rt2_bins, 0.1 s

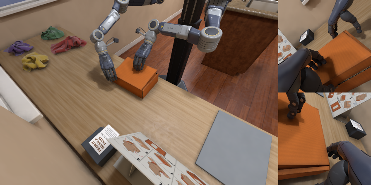R 682 -103 68, -5 4 -100, 44 90 1, 83, tips 14 -2 124, 21 96 125, 3 96 125, -13 97 122, -27 96 107. L 537 4 108, 13 2 -99, -99 -10 -14, 59, tips 15 -14 124, 21 -86 125, 4 -90 125, -13 -84 122, -27 -84 111. Base. Camera 1012 433 638, -45 -42 -79, -66 75 -2

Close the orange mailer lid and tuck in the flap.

0 128 128 128 128 128 128 34 128 128 128 128 128 128 128 128 128 128 128 128 128 128 128 125 128 126 128 136 128 95 128 136 128 128 124 128 128 128 128 128 128 128 127 126 128 128 128 128
